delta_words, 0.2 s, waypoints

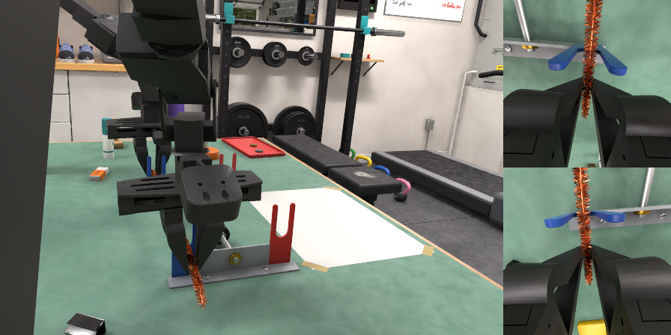R -53 249 426, 4 100 1, 94 -4 33, 9. L -168 249 737, 0 100 6, -93 2 -36, 8. Camera 291, 2 29 96, 100 -6 0

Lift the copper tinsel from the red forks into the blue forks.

R tipaway 0 open 20 L open 22
